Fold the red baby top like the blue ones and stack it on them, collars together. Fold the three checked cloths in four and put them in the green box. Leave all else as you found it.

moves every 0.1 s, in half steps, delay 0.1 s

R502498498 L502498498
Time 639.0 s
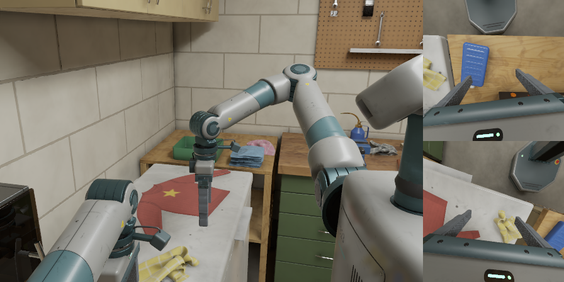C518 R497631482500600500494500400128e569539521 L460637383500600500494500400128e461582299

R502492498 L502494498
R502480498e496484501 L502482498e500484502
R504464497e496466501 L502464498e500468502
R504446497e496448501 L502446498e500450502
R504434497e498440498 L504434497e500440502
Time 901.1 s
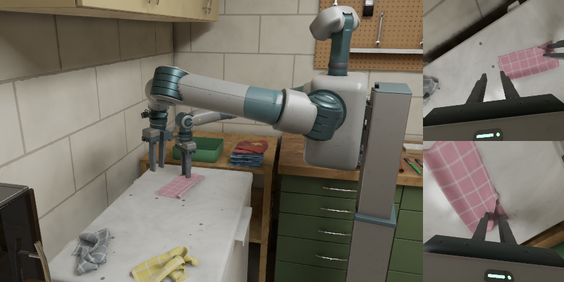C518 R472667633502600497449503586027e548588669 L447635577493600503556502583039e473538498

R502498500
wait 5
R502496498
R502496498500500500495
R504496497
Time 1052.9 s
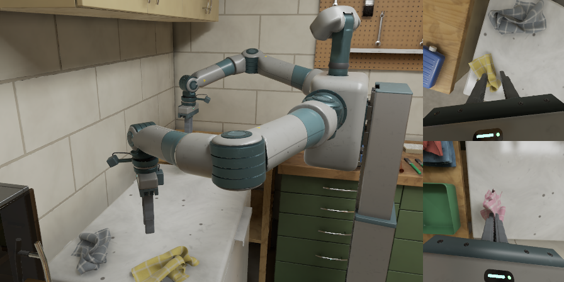C518 R475625635497600502466501406003e550535672 L458634468500600500472500596038e515558405

hold
R504498501
R506494511
R508492523504498499500
R508486539508498497500
R510484551510496496500
R512482565512496496500
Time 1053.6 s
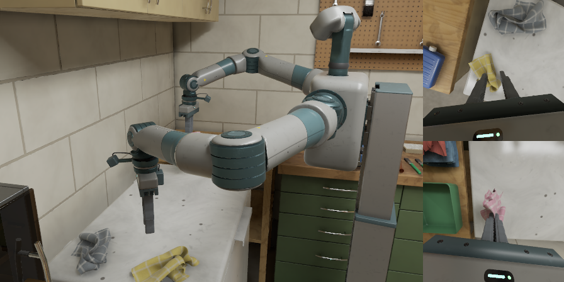C518 R475624638498600504467503406003e551535673 L458634468500600500472500596038e515558405

R513482573514496496500
R514482579515496496500
R514482579516496498500
R514486579518496497500e511486504
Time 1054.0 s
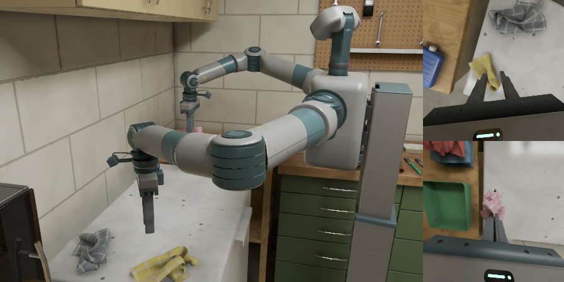C518 R477621649500599511469510405003e553533675 L458634468500600500472500596038e515558405

R514488579515496496500
R514490579515496496500
R514492579515494496500
R515494581517496495500
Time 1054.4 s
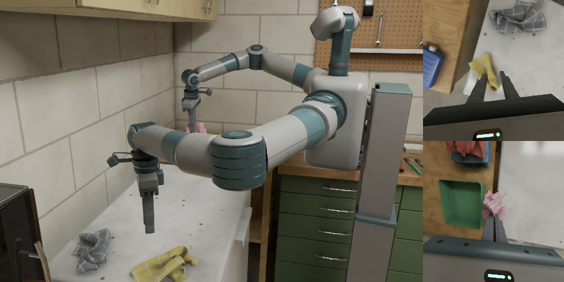C518 R479619662502598520472519406003e556531677 L458634468500600500472500596038e515559405

R515498585519496495500
R516500587519498495500
R515502593522498497500
R515504597522498497500e503502504
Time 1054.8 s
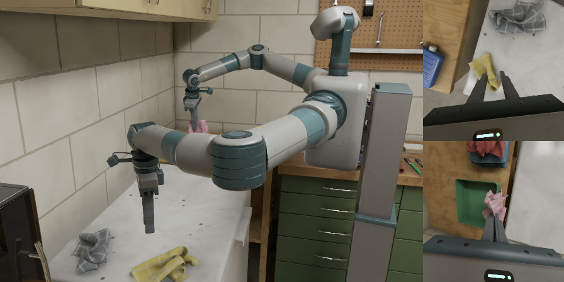C518 R481619676504595529475529408003e558531678 L458634468500600500472500596038e515559405

R516504601522498497500e503506506
R516506601521496495500e504522512
R518506598521498495500e504534515
R516510591521498495500
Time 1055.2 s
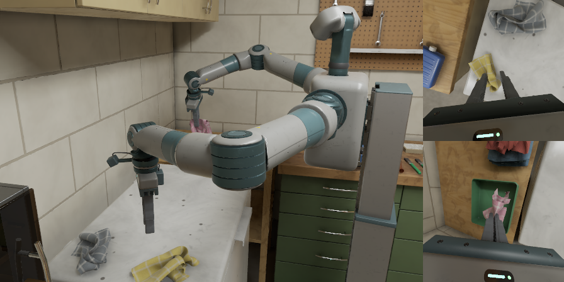C518 R483620693506591541477541412003e559532680 L458634468500600500472500596038e515558405

R513510585522498497500
R514510575522498497500
R512510563522498497500e492526501
R510512549522498497500e492532501
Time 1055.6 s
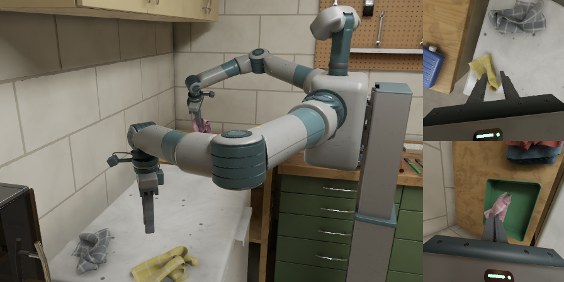C518 R485622708508585551479552417003e560536682 L458634468500600500472500596038e515558405

R508516535519498495500e490538500
R506520525516498498500e489530498
R507524517510498498500
R506530511508500499500
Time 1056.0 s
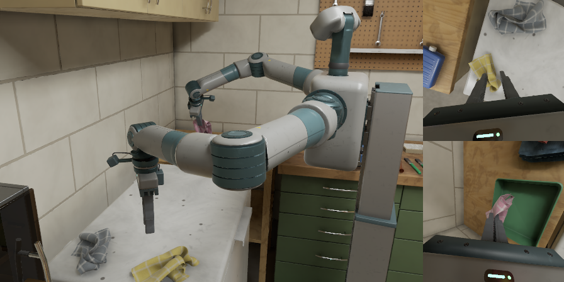C518 R486624715510579561482561423003e559541683 L458634468500600500472500596038e515559405

R506534509506500499500
R505538507506500499500
R505538505506500499500
R503530504
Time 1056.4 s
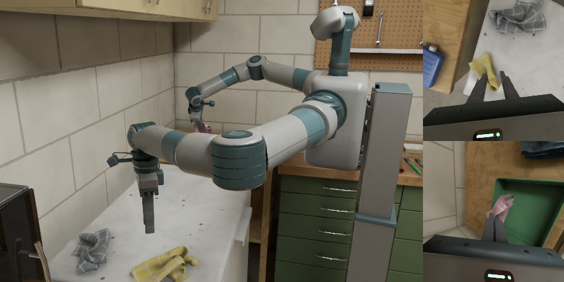C518 R487630716510576564482565426003e558545682 L458634468500600500472500596038e515559405

R502522502504500499500
hold
R504506501
hold
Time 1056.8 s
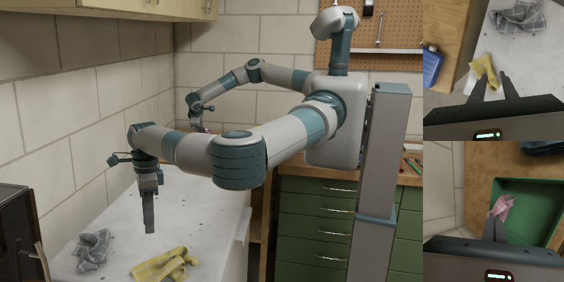C518 R487635717511575566483567427003e556547681 L458634468500600500472500596038e515559405

hold
hold
R502498500
R502498498
R498498488496502503500
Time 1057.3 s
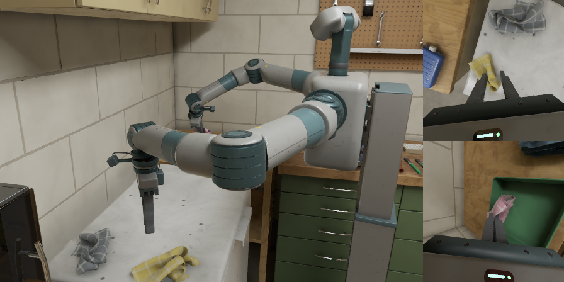C518 R487635717511574566483567428003e556548681 L458634468500600500472500596038e515559405

R496498476490504504500
R493498459485506508500
R490500449479508509500
R489500441476510512500
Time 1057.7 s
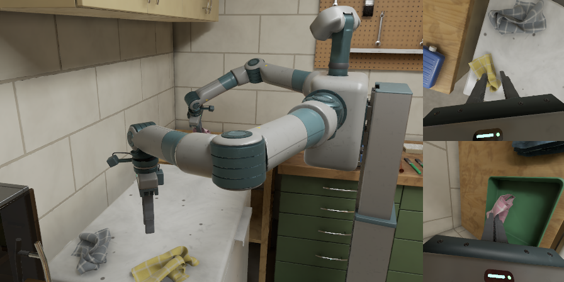C518 R485635712510578562479562425003e556547681 L458634468500600500472500596038e515559405

R486502439472512515500
R489504443470512515500
R490506451470512515500
R493508459470514515500
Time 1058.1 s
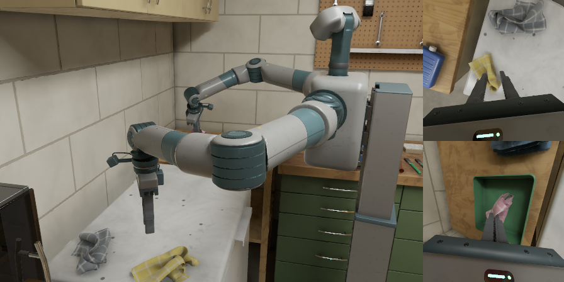C518 R483636702507587548469548418003e557547682 L458634468500600500472500596038e515559405

R495508466470514517500
R496510476470514517500
R498512484470512517500
R501514494474510514500
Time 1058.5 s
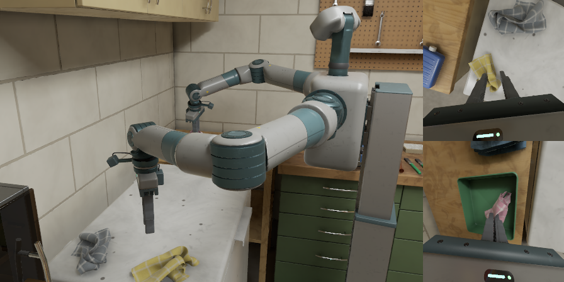C518 R481637697502595532459530414003e561549685 L458634468500600500472500596038e515559405

R504518501478508512500
R506526511481508509500
R507534517483506507500
R508538523483506507500
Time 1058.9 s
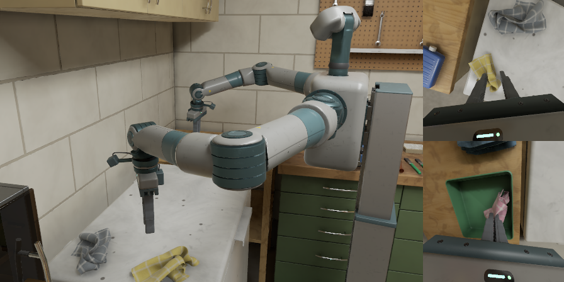C518 R482641697497598519453516413003e566552689 L458634468500600500472500596038e515559405

R508538527483506509500
R511536531481506511500
R511532531480506513500
R511530533478504514500
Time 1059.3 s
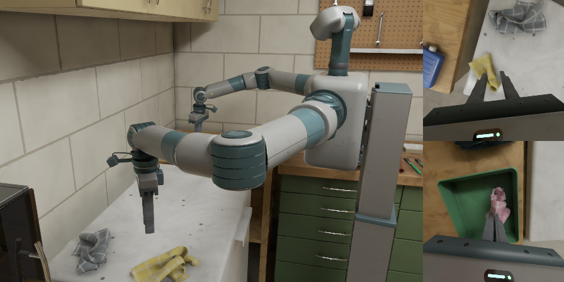C518 R482648701493599509450504414003e570558692 L458634468500600500472500596038e515559405

R512526537476506516500
R510526539474506516500
R510524539474506516500
R510522535476506516500
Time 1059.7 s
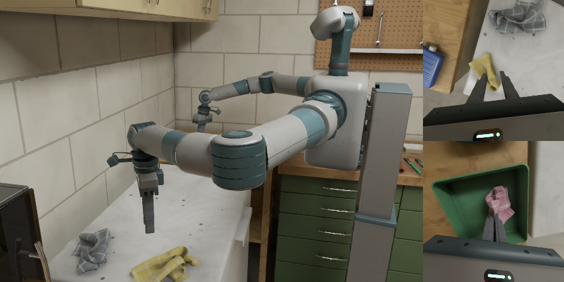C518 R484653707484599495447488416003e576564695 L458634468500600500472500596038e515559405

R511522531478506514500
R508522525482506513500
R508520523484504513500
R507518521486504512500
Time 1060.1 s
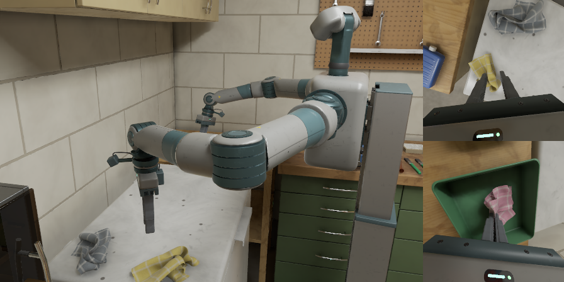C518 R485657712477596484446473420003e579570697 L458634468500600500472500596038e515559405

R509518521485506510500
R507516517487506510500
R506514515489504508500
R504510510491504507500
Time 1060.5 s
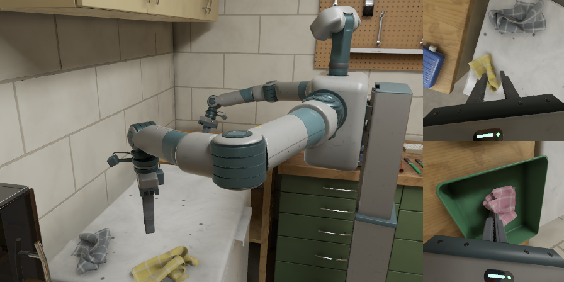C518 R486660716470593477446464424003e582575697 L458634468500600500472500596038e515559405

R503506506e495530493
R502504502496502503500e495524493
hold
hold
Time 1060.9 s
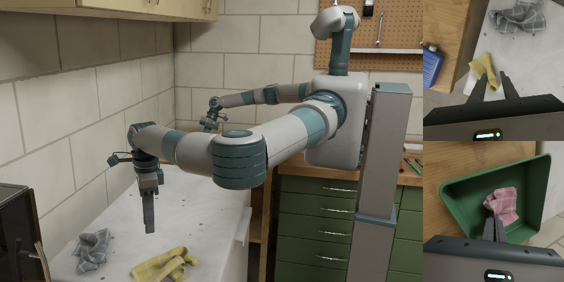C518 R486661717468591474446460427003e582579697 L458634468500600500472500596038e515558405

R502498500
hold
R502498500500500500510
R502498500500500500504
hold
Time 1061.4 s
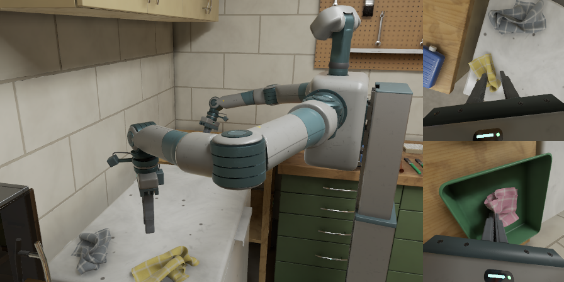C518 R486661717468591474446459427010e582579697 L458634468500600500472500596038e515558405

R502496500498502500500
R504496499498504500512
R504496501
R504496501498504500505
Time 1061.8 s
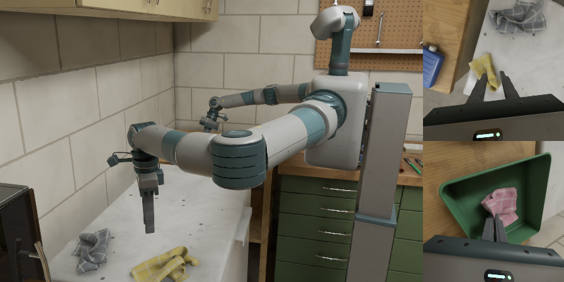C518 R486661717467591473445459427014e582579697 L458634468500600500472500596038e515558405

R503494504498504498500
R503492506498506498500
R503488508500508498500
R506484511500508498500
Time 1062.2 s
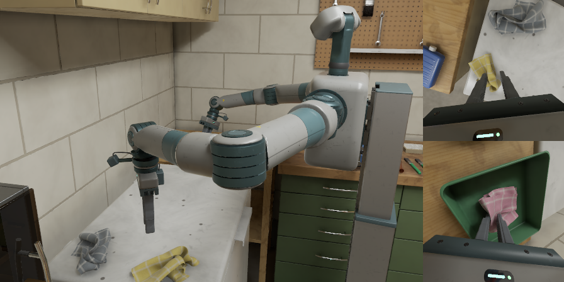C518 R486661718467591473443458429019e582579697 L458634468500600500472500596038e515558405

R506480515500508498500
R507478517500508498500
R507476517501510496500
R509474517503510495500
